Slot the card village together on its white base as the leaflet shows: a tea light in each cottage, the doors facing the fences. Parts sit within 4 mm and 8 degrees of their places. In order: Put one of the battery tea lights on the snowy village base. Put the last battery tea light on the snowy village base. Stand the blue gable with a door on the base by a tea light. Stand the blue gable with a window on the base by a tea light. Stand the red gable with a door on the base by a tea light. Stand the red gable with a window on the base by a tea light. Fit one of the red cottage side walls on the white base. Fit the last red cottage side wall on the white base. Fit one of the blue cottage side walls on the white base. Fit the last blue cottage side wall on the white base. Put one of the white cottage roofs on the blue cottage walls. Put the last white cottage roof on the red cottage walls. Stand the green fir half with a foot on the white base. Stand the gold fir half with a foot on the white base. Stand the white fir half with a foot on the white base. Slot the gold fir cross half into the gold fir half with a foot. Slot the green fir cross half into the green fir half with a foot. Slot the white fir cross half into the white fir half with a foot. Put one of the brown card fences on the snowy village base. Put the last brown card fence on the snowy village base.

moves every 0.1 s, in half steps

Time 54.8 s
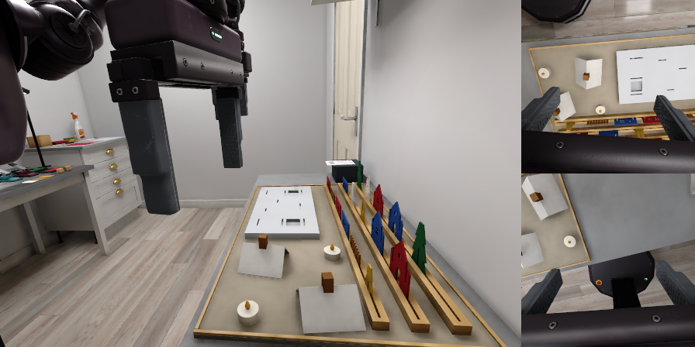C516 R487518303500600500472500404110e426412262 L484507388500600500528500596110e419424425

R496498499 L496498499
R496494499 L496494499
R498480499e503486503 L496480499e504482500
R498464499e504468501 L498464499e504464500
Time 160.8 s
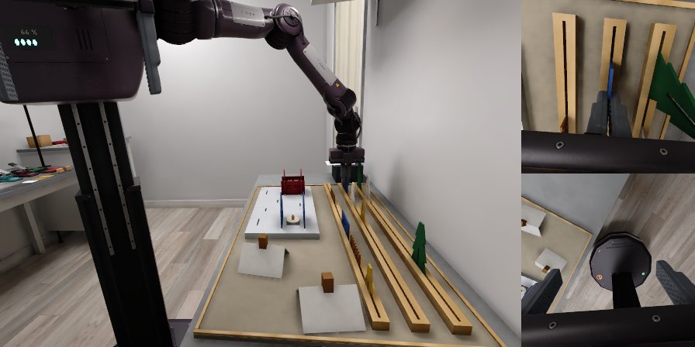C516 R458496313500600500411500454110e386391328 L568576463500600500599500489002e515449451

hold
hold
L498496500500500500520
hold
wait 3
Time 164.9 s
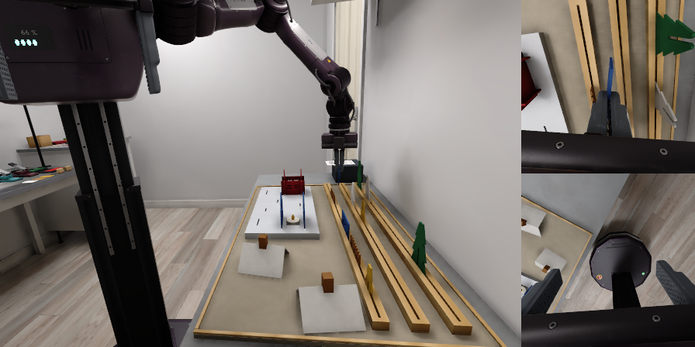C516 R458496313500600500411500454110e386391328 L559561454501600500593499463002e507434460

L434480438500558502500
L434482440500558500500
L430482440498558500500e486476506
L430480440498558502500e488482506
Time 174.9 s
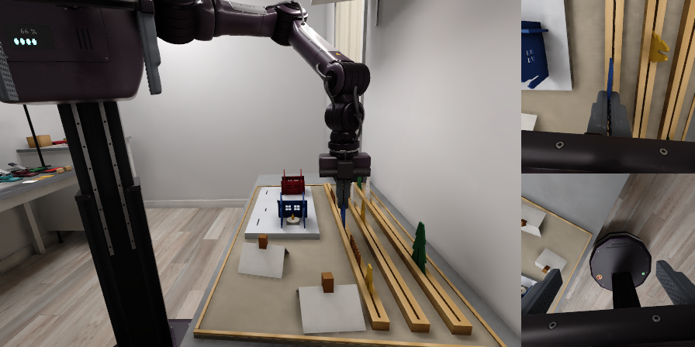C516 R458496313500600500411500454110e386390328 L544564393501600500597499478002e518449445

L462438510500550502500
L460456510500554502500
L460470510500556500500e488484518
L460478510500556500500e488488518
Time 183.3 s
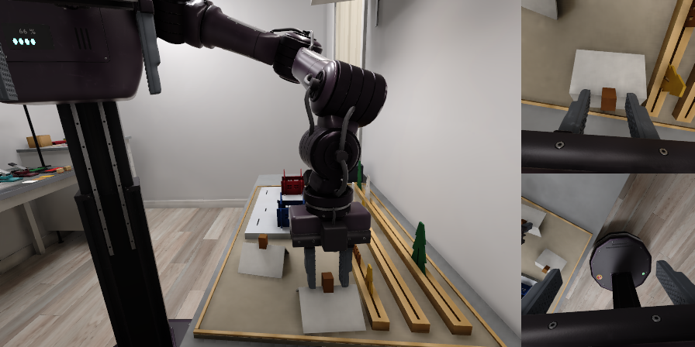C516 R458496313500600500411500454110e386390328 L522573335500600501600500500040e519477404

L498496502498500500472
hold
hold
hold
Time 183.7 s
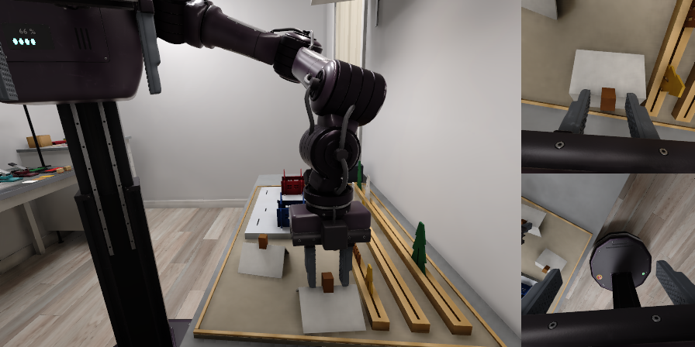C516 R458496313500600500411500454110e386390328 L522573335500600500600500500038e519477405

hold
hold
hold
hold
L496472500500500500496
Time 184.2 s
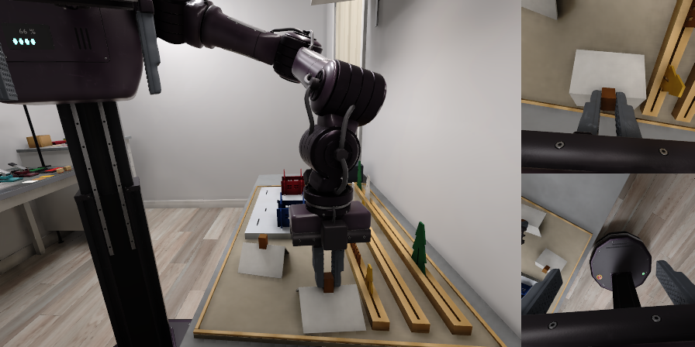C516 R458496313500600500411500454110e386390328 L522573335500600500600500500015e519477405

L496444502e510474500
L498420508e518452504
L498410520e522436514
L494422550502502500500e518440540
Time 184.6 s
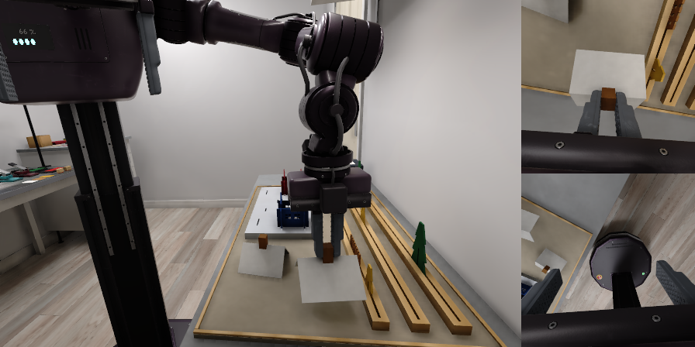C516 R458497312500600500411500454110e386391328 L521557337501600499600499500015e523467408

L490446580502504500500e510454570
L488466602500504500500e502460590
L488478610500506502500
L488482610500506502500
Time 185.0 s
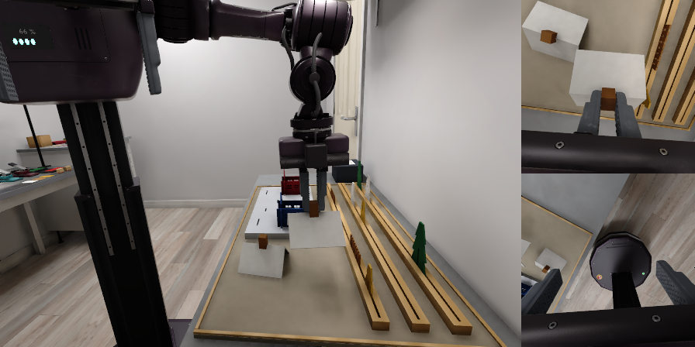C516 R458496313500600500411500454110e386391328 L520548358501600500600499496015e524457428

L488482610500506500500
L487482610500506500500
L487480610500506500500
L488482610500506500500
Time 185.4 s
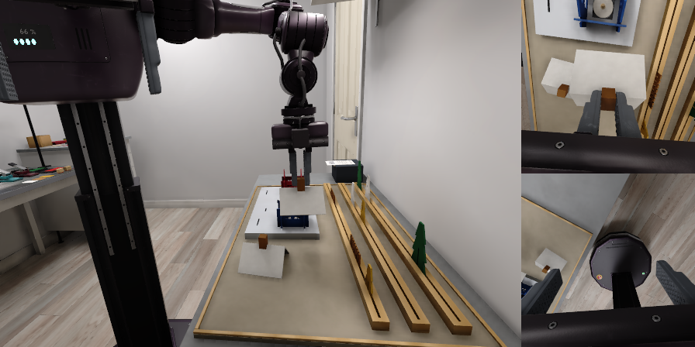C516 R458496313500600500411500454110e386391328 L517544382501600499600499492015e515445450

L488486608500506500500
L490502598
L490522582500504500500
L494536550
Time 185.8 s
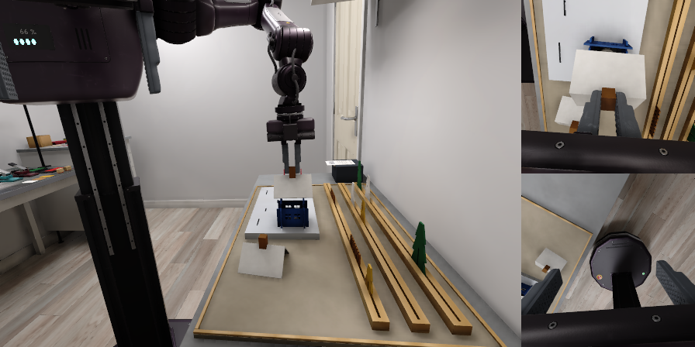C516 R458496313500600500411500454110e386391328 L515545404500600499599499488015e503433464

L498540522
L498526506
L498506502
hold
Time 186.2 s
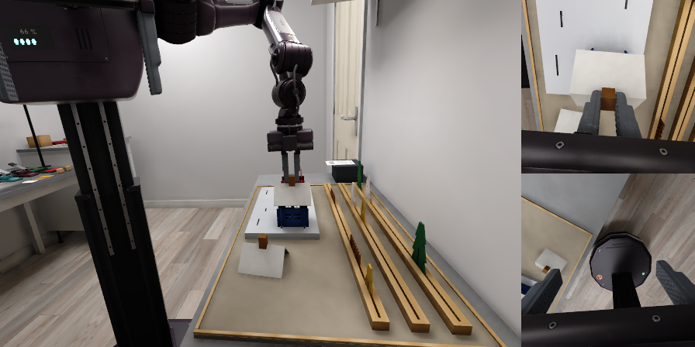C516 R459497312500600500411500454110e386391328 L515551407500600499599499488015e504433463

hold
hold
hold
L500500500
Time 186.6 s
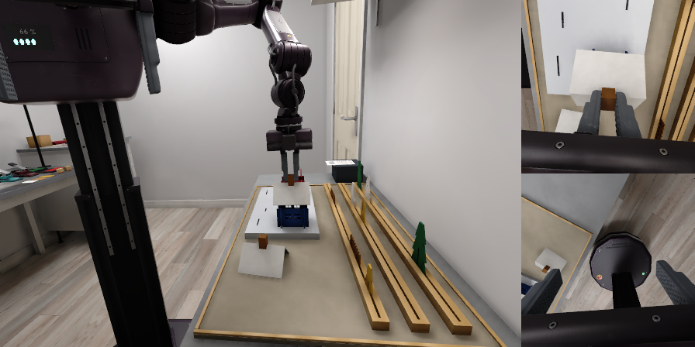C516 R458496313500600500411500454110e386391328 L515551407501600499599499488015e504433463

L500504498
L498506498502498500500
L496506500
L498506502
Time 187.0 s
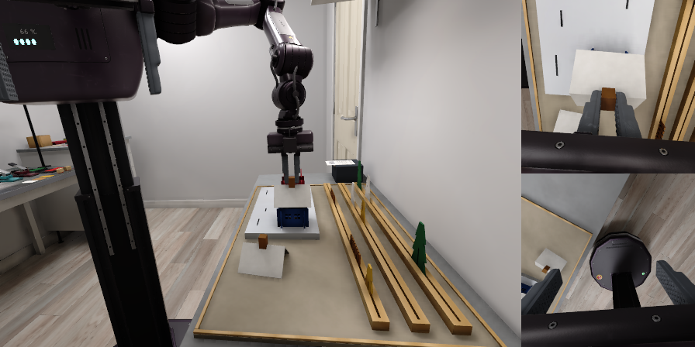C516 R458496313500600500411500454110e386391328 L515553406500600500599500489015e505434462

L498506502
L498506500
L498508500
L496508502
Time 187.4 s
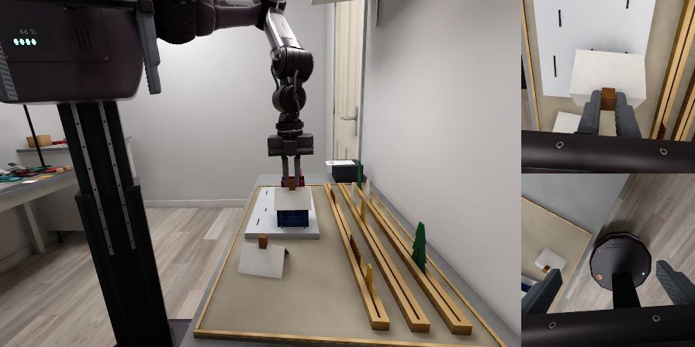C516 R458496313500600500411500454110e386391328 L515555406500600500599500489015e506435461

L496506502
L498506500
L498506500
L498504500
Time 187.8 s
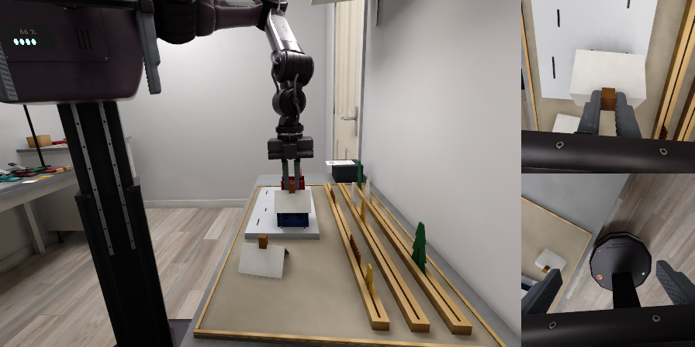C516 R458496313500600500411500454110e386391328 L515557406500600500599500489015e507436460

hold
L498500500
Le500508502
hold
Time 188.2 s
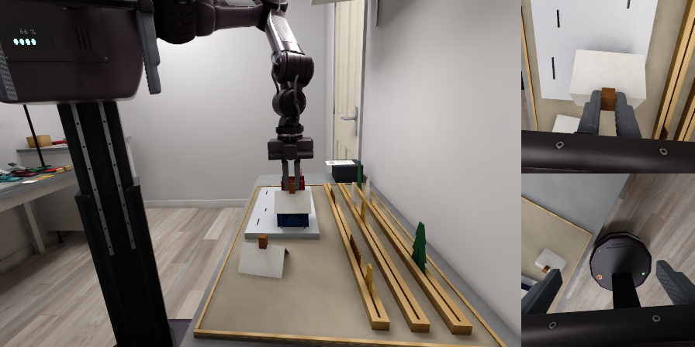C516 R458496313500600500411500454110e386391328 L515557406500600500599500489015e507436461

hold
hold
hold
L496500500498500500510
L496500500498500500506
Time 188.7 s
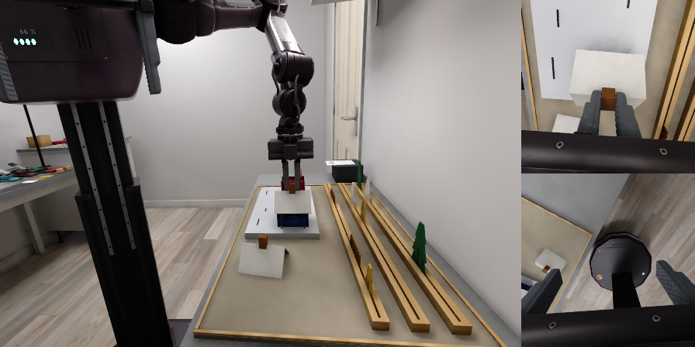C516 R458496313500600500411500454110e386391328 L515557406500600500599500489015e507436461

hold
hold
hold
hold
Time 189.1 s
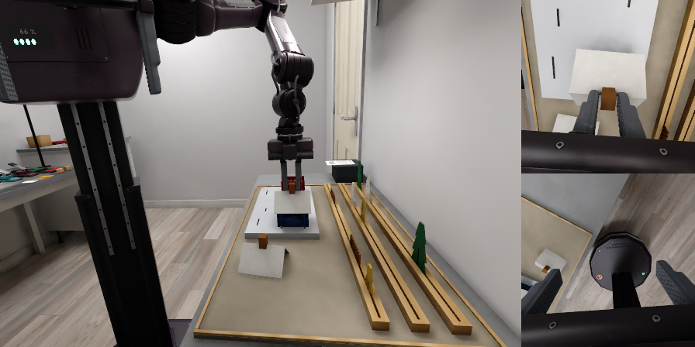C516 R458496313500600500411500454110e386391328 L515557406500600500599500488021e507436461

hold
hold
L498472502500500498519
L496450498
L488458486500502500500
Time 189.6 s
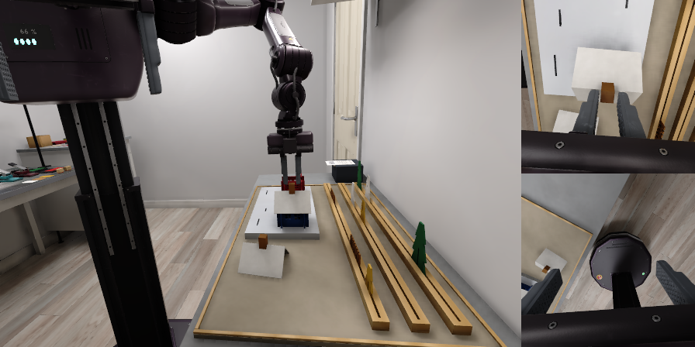C516 R458496313500600500411500454110e386391328 L515552406501600500599499489021e504434463

L480478470
L470506444502506500500
L460530426502510500500
L452540416500510500500
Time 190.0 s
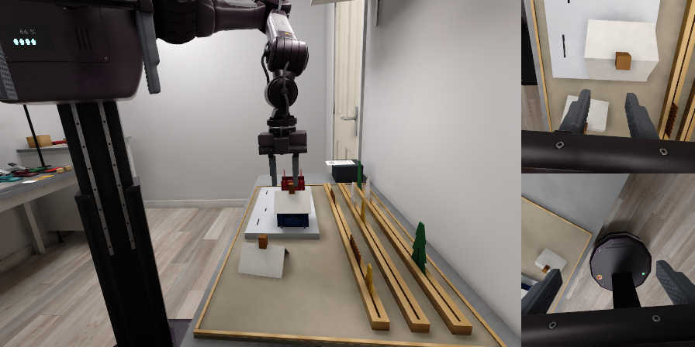C516 R458496313500600500411500454110e386391328 L509552395501600500599499484040e512441456

L450542412500510500500
L448542414500510500500
L450538420500510500500
L462528436500508500500
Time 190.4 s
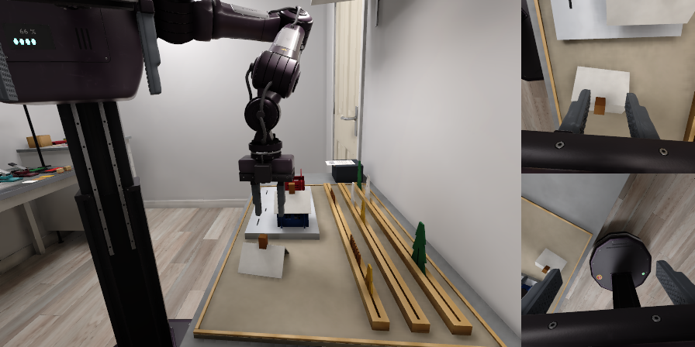C516 R458496312500600500411500454110e386391328 L499562375500600500597500476040e521457436

L474520456
L484510478
hold
hold
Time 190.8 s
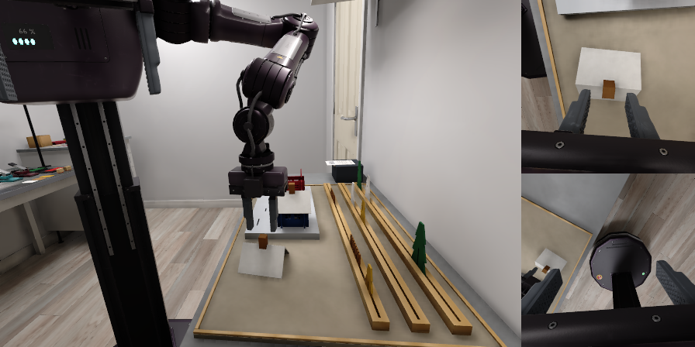C516 R458496312500600500411500454110e386391328 L495565369500600501597500475040e523462429

hold
L498512500500502500500
L498524498
L498528500
